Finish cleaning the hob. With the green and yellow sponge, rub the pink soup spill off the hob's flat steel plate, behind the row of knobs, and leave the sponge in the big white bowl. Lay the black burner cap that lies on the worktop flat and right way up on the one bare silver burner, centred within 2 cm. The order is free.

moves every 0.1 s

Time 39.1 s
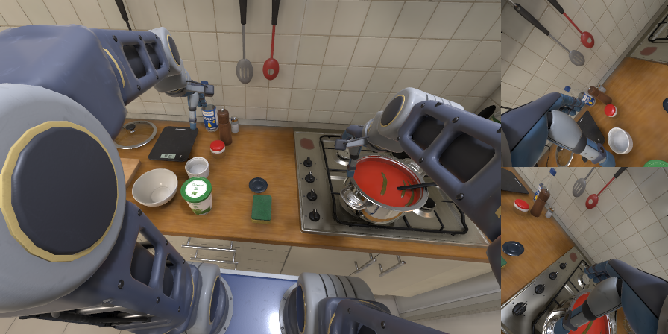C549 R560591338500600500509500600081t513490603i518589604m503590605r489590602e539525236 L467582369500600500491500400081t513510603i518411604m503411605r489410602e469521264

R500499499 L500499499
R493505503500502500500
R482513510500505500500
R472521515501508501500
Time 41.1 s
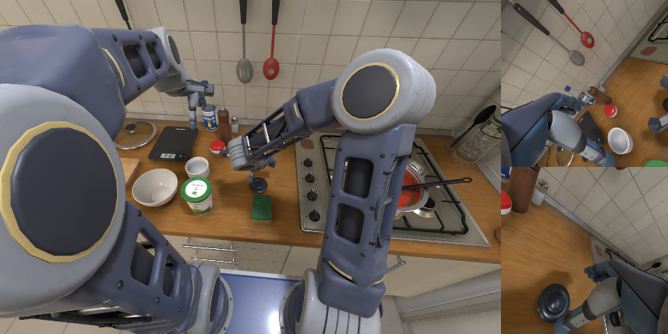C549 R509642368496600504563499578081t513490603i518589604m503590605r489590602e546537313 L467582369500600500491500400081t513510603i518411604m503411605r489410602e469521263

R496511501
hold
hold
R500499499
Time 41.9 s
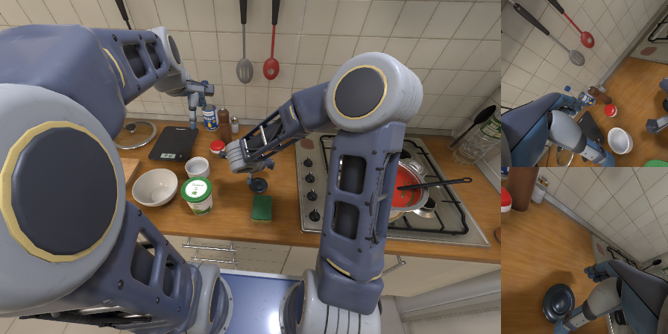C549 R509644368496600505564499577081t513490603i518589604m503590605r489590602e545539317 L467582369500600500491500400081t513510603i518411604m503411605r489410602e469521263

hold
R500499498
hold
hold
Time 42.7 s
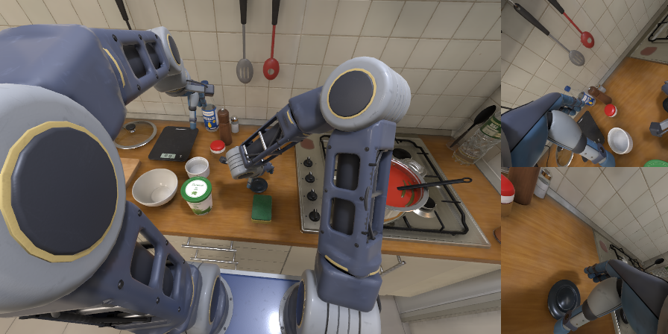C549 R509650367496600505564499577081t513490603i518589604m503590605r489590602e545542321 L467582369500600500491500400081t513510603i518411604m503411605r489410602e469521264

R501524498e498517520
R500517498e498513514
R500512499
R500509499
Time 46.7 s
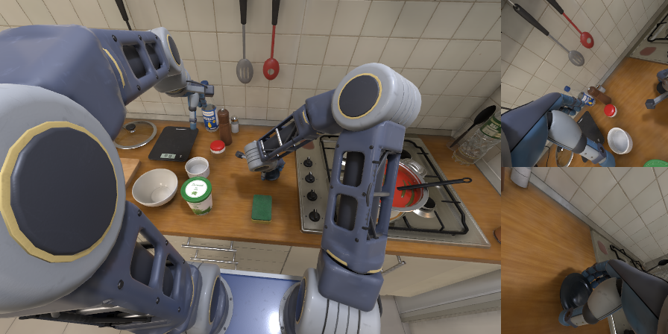C549 R521652378496600505565499576065t513501604i518578605m503579605r489575602e552546324 L467583368500600499489499401081t513510603i518411604m503411605r489410602e469521263

R512459504500501500500 L514514489500514500500
R522460507500502499500 L518517487500518500500
R533467511t499522499r501497500e514486475 L518517488500519499500
R542479515499501500500e520493483 L518518488500518499500
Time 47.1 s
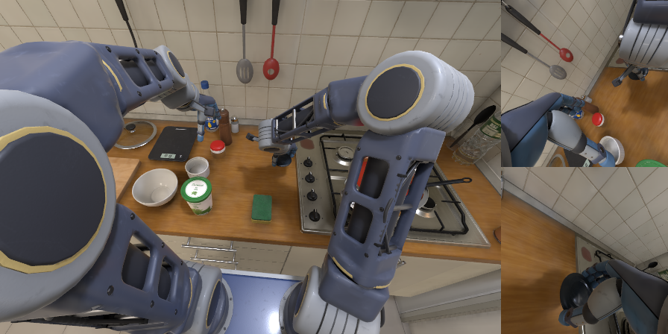C549 R532637382497600504566499575065t513501604i518578605m503579605r489575602e555537312 L475590364501600499464500407081t513510603i518411604m503411605r489410602e468521263

R548489517499501500500e520499491 L518518487500518500500
R550495517500502500500e520502495 L518517487500518500500
R550496517e520505497 L518517487499518499500
R549496517500501499500e520506499 L518517488499518499500
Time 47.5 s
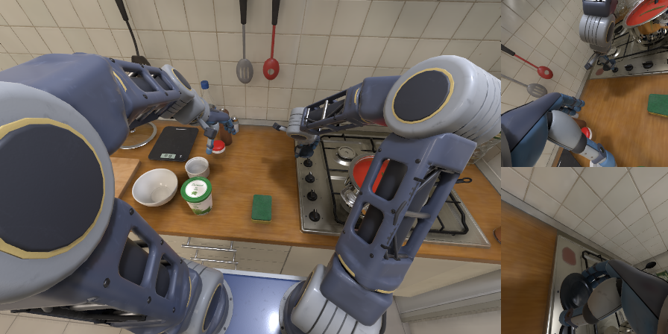C549 R553634390497600504568499574065t513501604i518578605m503579605r489575602e564537309 L483598358501600498440499420081t513510603i518411604m503411605r489410602e467521264

R550496517500501499500e521508500 L518517488500518500500
R550497517500501499500e521509501 L518518487500518500500
R550496516500502499500e521511502 L517518487500518500500
R549496516 L517517488500518499500
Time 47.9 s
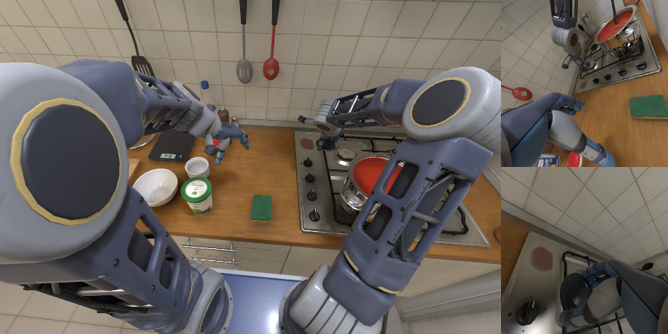C549 R575633398498600503569499572065t513501604i518578605m503579605r489575602e573541309 L490606354500600498421499439081t513510603i518411604m503411605r489410602e468521269

R549496517500501500500 L518517488499519499500
R549496517500501500500 L518518487499519500500
R547496516 L517518488500518500500
R539497513500501499500e519516505 L516518488500518500500
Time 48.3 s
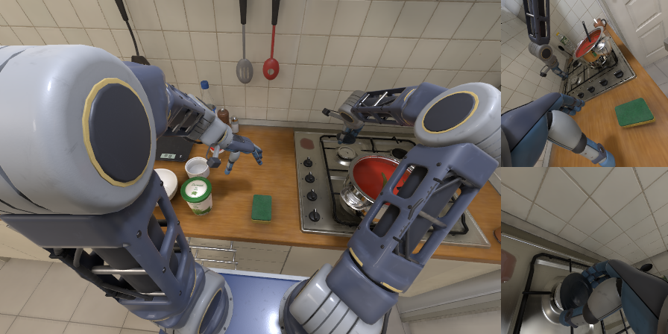C549 R596632405498600503570499571065t513501604i518578605m503579605r489575602e582548310 L498614349500600498407499463081t513510603i518411604m503411605r489410602e471521275

R528497509e514514504 L516519488500518500500
R515498505 L516521489499518499500
R505498501501501500500 L516524489499518499500
L517531488500518500500
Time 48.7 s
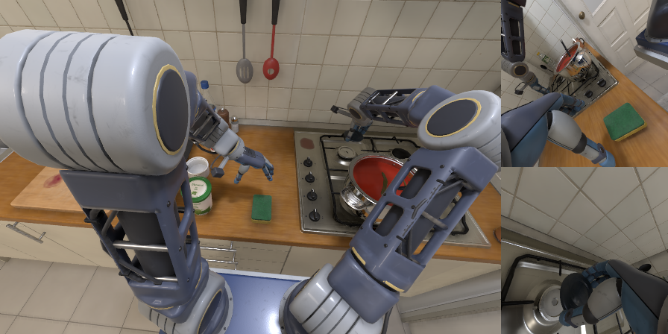C549 R602632407499600503571499570065t513501604i518578605m503579605r489575602e586551311 L505624344500600497401500489081t513510603i518411604m503411605r489410602e476522285

L519537487500517500500
L516534488500514500500
L511526492500511499500
L505515495500506499500
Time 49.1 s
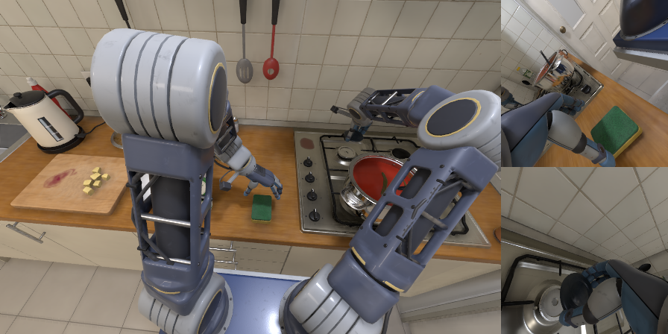C549 R601632407499600503571499570065t513501604i518578605m503579605r489575602e585551311 L511638340500600496400500509081t513510603i518411604m503411605r489410602e483526297

R500499499 L501505498500502500500
L500500499
hold
hold
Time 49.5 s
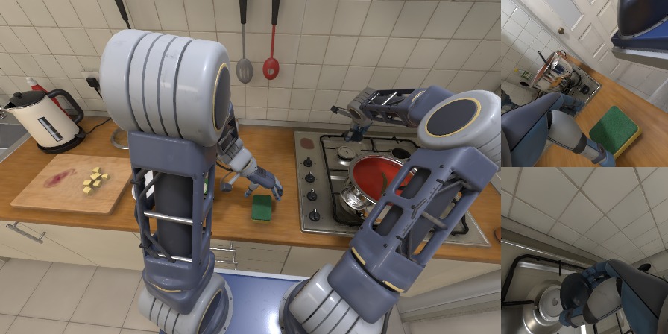C549 R602632407499600503571499570065t513501604i518578605m503579605r489575602e586551311 L512638340500600496400500510081t513510603i518411604m503411605r489410602e483527299

hold
hold
hold
hold
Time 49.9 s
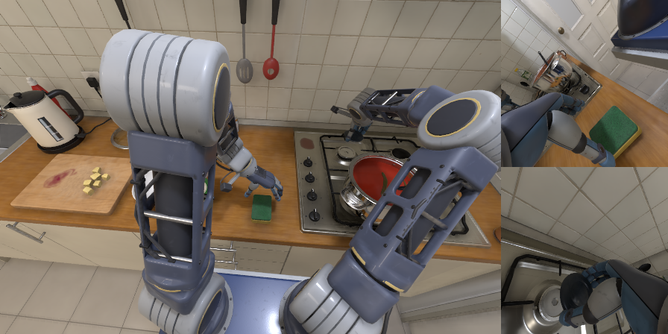C549 R602632407499600503571499570065t513501604i518578605m503579605r489575602e586551311 L512638340500600496400500510081t513510603i518411604m503411605r489410602e483527299

R499498499 L499499498
hold
hold
R499499499
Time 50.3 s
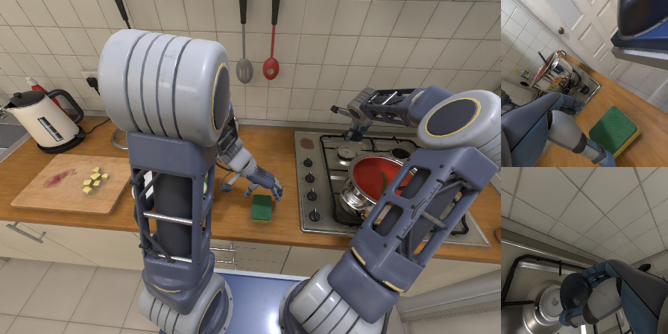C549 R601632407499600503571499570065t513501604i518578605m503579605r489575602e585551311 L511638340500600496400500509081t513510603i518411604m503411605r489410602e483527299

hold
R500501499 L500501499
R501512500 L500508497
R503525500 L499517496
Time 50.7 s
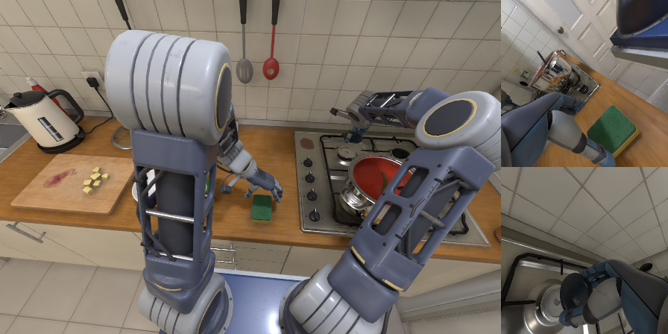C549 R602636407499600503571499570065t513501604i518578605m503579605r489575602e586552312 L512641339500600496400500509081t513510603i518411604m503411605r489410602e484527300

R503532500 L499521496500499500500
R502532500e506515512 L500521497
R501527499e506514510 L500519498
R501521499 L500517498
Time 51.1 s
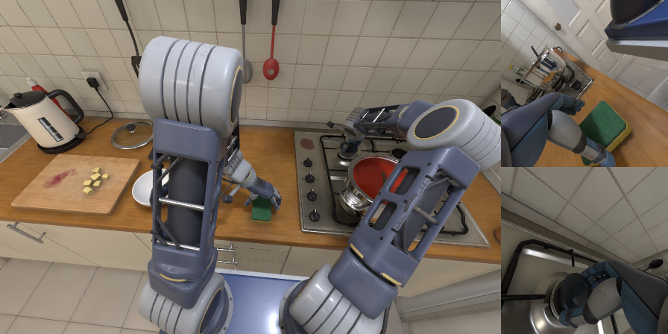C549 R603649408499600503571499570065t513501604i518578605m503579605r489575602e588558317 L512650339500600496400500508081t513510603i518411604m503411605r489410602e486531308

R499513499 L500515498
R499508499 L499513499
R500505499 L499511499
R500505499 L500510499
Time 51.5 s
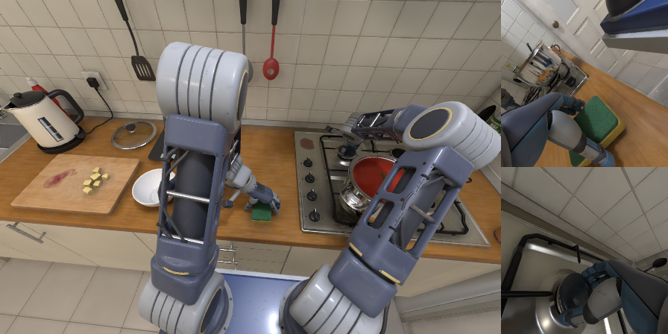C549 R603653408499600503571499570065t513501604i518578605m503579605r489575602e588560319 L511656338500600496400500509081t513510603i518411604m503411605r489410602e488534313

hold
L500501499
hold
hold
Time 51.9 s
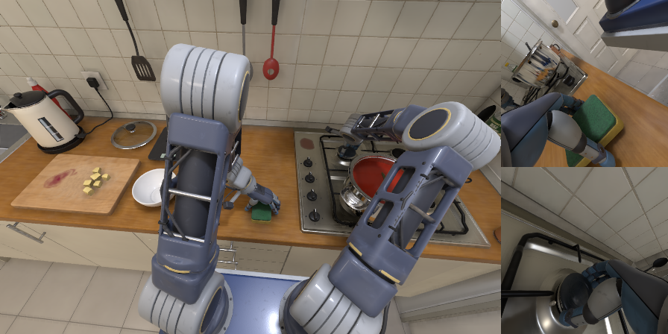C549 R603653408499600503571499570065t512501604i518578605m503579605r489575602e588561319 L512657338500600496400500509081t513510603i518411604m503411605r489410602e488535315

Rt499511500i500494500m501496500r500498500 Lt500489501i500512501m500512500r500512500
Rt501500500i500500501m500499500r500499500
Rt500498500i500502500m500502500r500502500 Lt500487501i500513500m500512500r500511500
Rt500496500i500504500m500504500r500505500 Lt500489500i500510500m500512500r500512500
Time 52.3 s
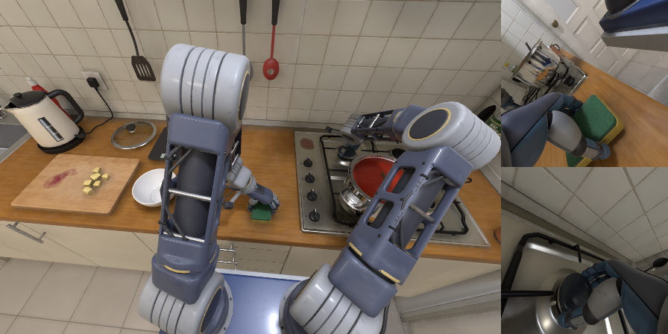C549 R603654408499600503571499570069t513498604i518580606m503580605r489576602e588561319 L512657338500600496400500509062t513499605i518424605m503423605r490422602e488535315

Rt500491499i500509499m500510500r500511500 Lt500488500i500511500m500512500r500512500
Rt500492499m500508500 Lt500489500i500505500m500507500r500510500
R500499499t500495499i500504499m500504500r500508500 Lt499500500i500504500m500505500r500505500
Lt500499500i500501500m500501500r500505500
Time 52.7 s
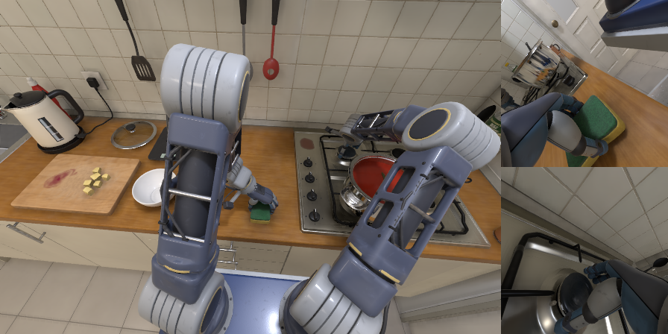C549 R603654408499600503571499570081t513490603i518587605m503588605r489587602e588561319 L512657338500600496400500509053t513496605i518430605m503431606r489431602e488535315

Rt500501500 Lt500490500i500506500m500503499
Lt501479499i500510499m500505499
Rt500501501 Lt501473497i500513499m500507499
Lt501476496i500513498m500508499r500504500
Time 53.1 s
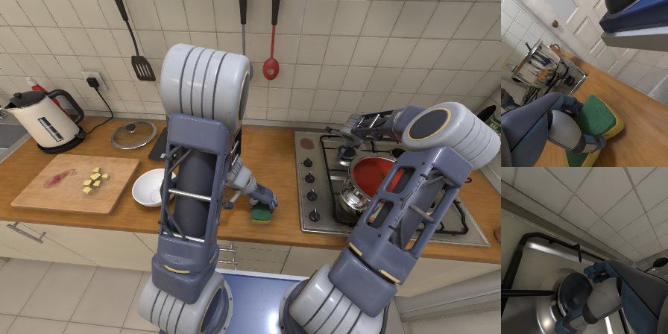C549 R603654408499600503571499570081t512491604i518587604m503588605r489588602e588561319 L512657338500600496400500509039t514486605i518435605m503434605r489433603e488535315

Lt501477495i500514498m500510499r500508500
Lt500484497i500511498r500510500
Lt499490498i500508499r500509499
Lt499494499i500506499r500508499
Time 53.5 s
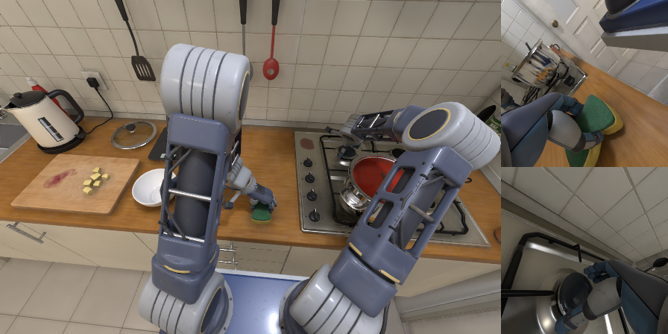C549 R603654408499600503571499570081t512492604i518587604m503588605r489588602e588561319 L512657338500600496400500508030t514482604i518439605m503440605r489440603e488535315

Lt499495500i500505500r500507499
Lt499496500i500504500m500503500
Lt499495499i500503500m500502500
Lt499494499
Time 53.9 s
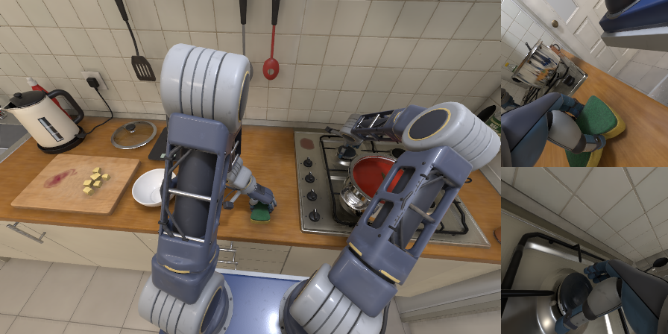C549 R603654408499600503571499570081t512492604i518587604m503588605r489588602e588561319 L512657338500600496400500509036t514489605i518439606m503440605r489442603e488535315

Lt499494499
Li500503500
Lt499493500i500502500
R499493499 L500494500500499500500
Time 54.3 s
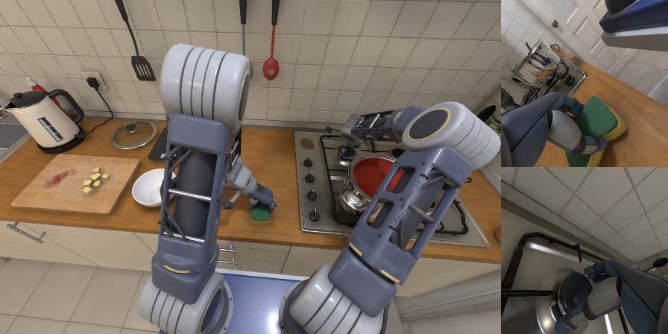C549 R603654408499600503571499570081t512492604i518587604m503588605r489588602e588561319 L512657338500600496400500508039t514491605i518438606m503440605r489442603e488535315

R499483499 L500484500500498500500t499493500
R500475499500498500500t500498500i500502500m500502501r500502500 L502473503500494500500
R501471499500495500500 L505465507500487500500
R501470499499491499500t500498499 L509464513500483500500
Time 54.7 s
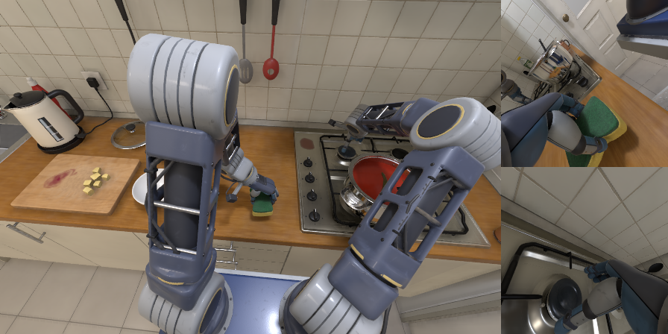C549 R603643408499600503567499574081t512490603i518589604m503590606r489590602e588557315 L513645341500600496400500495040t514492605i518438606m503440605r489442603e485530305

R500467499499486499500e509492482 L513470518500481500500
R503468499500484500500 L518480524500481500500
R508469498500483500500 L523489530501481500500
R513472498499482500500 L525496535501481500500e517506508
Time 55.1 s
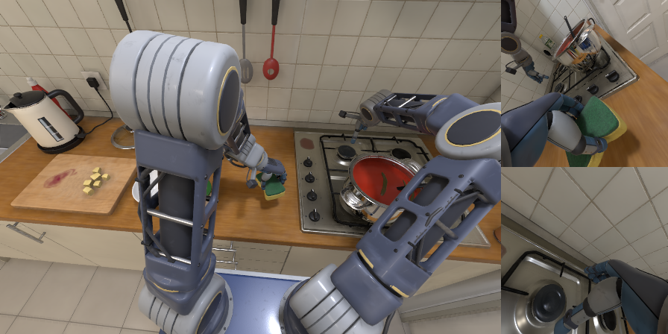C549 R605630407499600501548499588081t512489603i518589604m503590606r489590602e592554308 L522637353501600497406500467040t514492605i518438606m503440605r489442603e485527299

R519474498499482500500 L526499536500481500500
R522476497500482499500 L527499536500481500500
R524476497500482499500 L526499537501480499500
R523478497500483500500 L526499536501480499500
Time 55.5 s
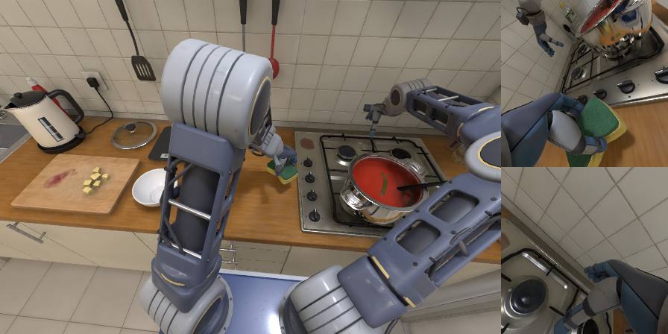C549 R615620407499600501523500597081t512489603i518589604m503590606r489590602e603560301 L533638369502600497419500441040t514492605i518438606m503440605r489442603e494531304

R520481497499484500500 L526499536501481500500
R514485497500488499500 L526498536501481500500
R507492498500494499500 L526498536500481500500
R502497499 L527499536500481500500
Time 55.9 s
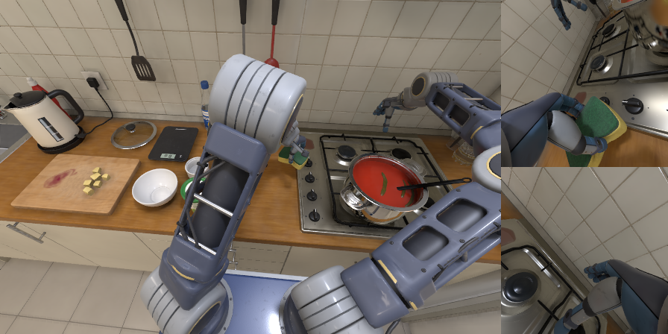C549 R620615406500600500509500600081t512489603i518589604m503590606r489590602e608566299 L545638385502600497439499421040t514492605i518438606m503440605r489442603e504537308

L527499537501481499500
L526499537501480499500
L526499537500480500500e556541497
L526503534500480500500e554549498
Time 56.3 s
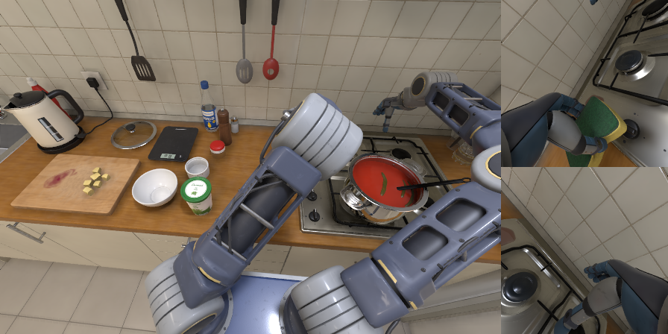C549 R620615406500600500509500600081t512489603i518589604m503590606r489590602e608566300 L557638402503600498464499407040t514492605i518438606m503440605r489442603e526551309

R500498498 L524509532501480500500e546553503
L520515527501482499500e535552506
R499498499 L516518521501485499500
L510515514501489500500
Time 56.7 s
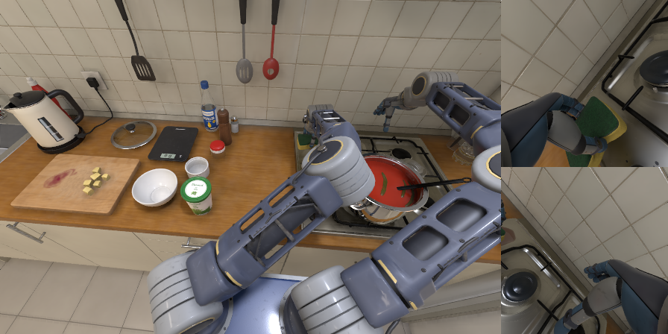C549 R620615406500600500509500600081t512489603i518589604m503590606r489590602e608566299 L565645413503600499488500401040t514492605i518438606m503440605r489442603e541573311

L504507506501494500500
L500501501
hold
R499499499 L499499499
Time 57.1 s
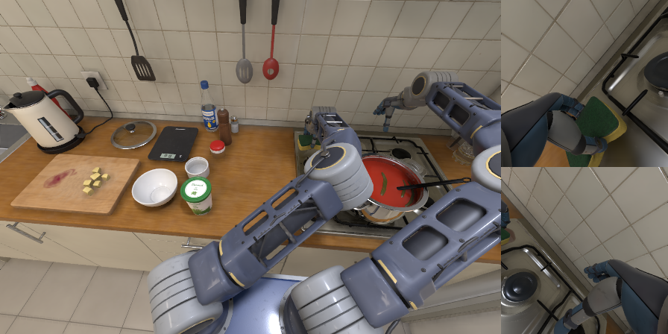C549 R620615406500600500509500600081t512489603i518589604m503590606r489590602e608566300 L565646414503600500491500400040t514492605i518438606m503440605r489442603e543577311

hold
hold
hold
L499510500500503500500
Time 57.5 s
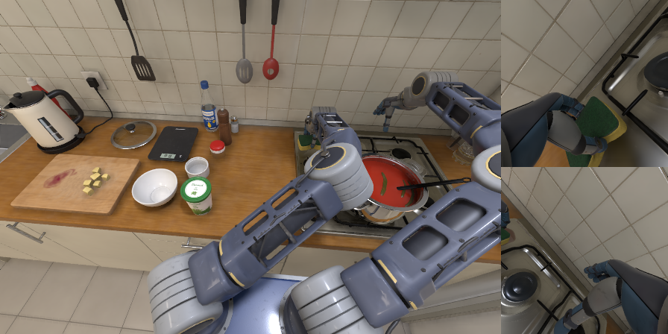C549 R620615406500600500509500600081t512489603i518589604m503590606r489590602e608566300 L566646414503600500491500400040t514492605i518438606m503440605r489442603e543577311

L499520500500505500500
L499520500500504500500
L499514500500502499500
L500511499
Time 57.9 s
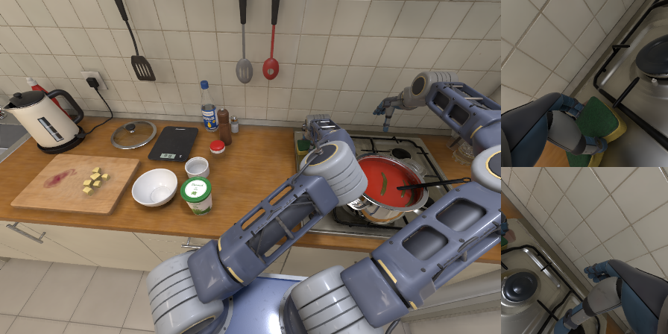C549 R620615406500600500509500600081t512489603i518589604m503590606r489590602e608566300 L565655414504600500486500401040t514492605i518438606m503440605r489442603e542579314

L500510501500501500500
L500506511
L501503522
L502501535m500501500
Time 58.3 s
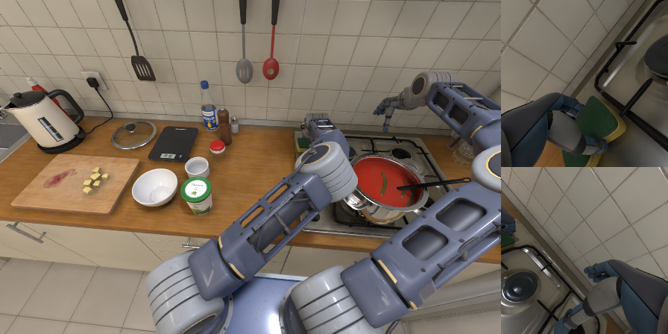C549 R620615406500600500509500600081t512489603i518589604m503590606r489590602e608566300 L567656421503600500485500401041t514493605i518438606m503441605r489443603e541583319

L502501542
L501501537
L501501524
L499501502
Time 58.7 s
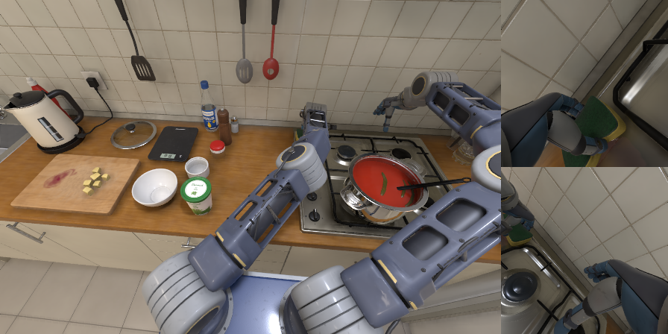C549 R620615406500600500509500600081t512489603i518589604m503590606r489590602e608566300 L567656434503600499485500401041t514493605i518438606m503440606r489443603e533597333

L497501481
L496501464r501502499e523470465
L496501456e523469461
L496501460e515473468
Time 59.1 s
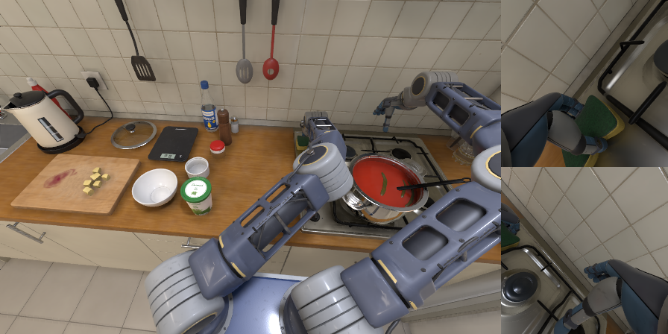C549 R620615406500600500509500600081t512489603i518589604m503590606r489590602e608566300 L566656420504600500485501401040t514492605i518438606m503440606r489442603e540586321

L497501472r500501500e507481480
L499501495
L501501516
L502501533
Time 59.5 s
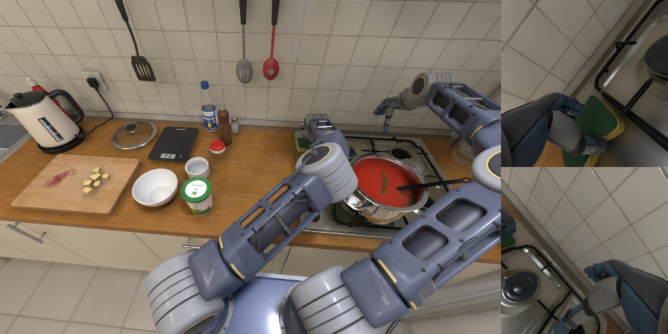C549 R620615406500600500509500600081t512489603i518589604m503590606r489590602e608566300 L567657421504600500485500401041t514492605i518438606m503440606r489441603e541584319

L502500541
L501501536
L500501524
L499501502
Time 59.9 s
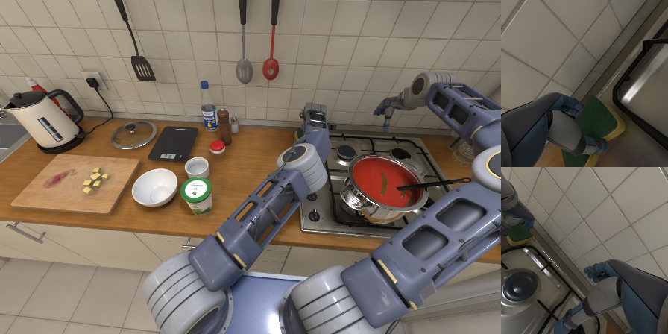C549 R620615406500600500509500600081t512489603i518589604m503590606r489590602e608566299 L567657434503600499485500401041t514492605i518438606m503440606r489441603e533597333

L497501482
L497500465
L496501456e521467462
L496501459e516473467
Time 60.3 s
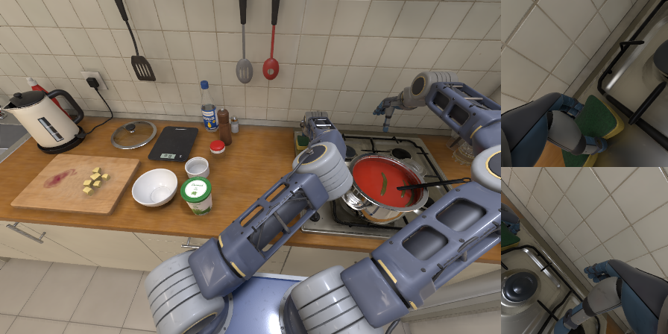C549 R620615406500600500509500600081t512489603i518589604m503590606r489590602e608566300 L566656420504600500485501401040t514492605i518438606m503440606r489440603e540586321

L496501470
L497501483
hold
hold
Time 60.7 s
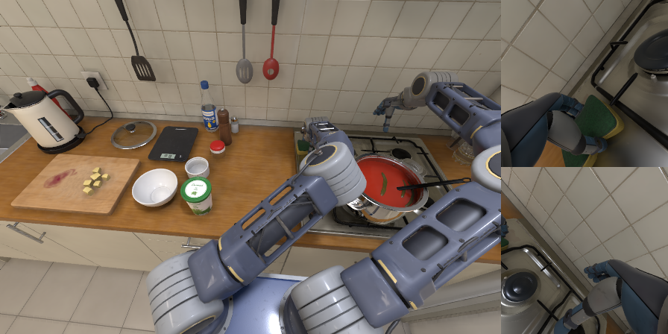C549 R620615406500600500509500600081t512489603i518589604m503590606r489590602e608566300 L566656415504600500485501401040t514492605i518438606m503440606r489440603e542580315

hold
L499484498
L498467497
L493454496
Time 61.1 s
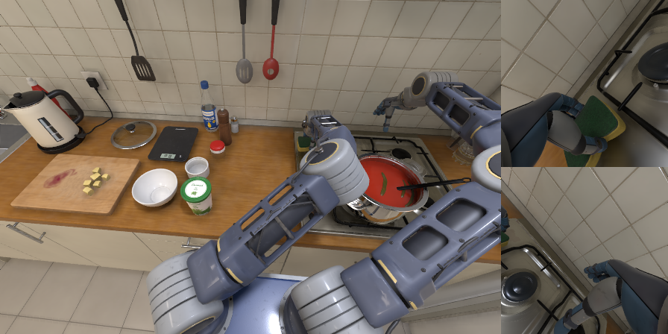C549 R620615406500600500509500600081t512489603i518589604m503590606r489590602e608566299 L565648414503600500485500401041t514492605i518437606m503440606r489440603e542577314

L485452494
L472458489
L460468484e483463485
L454475481
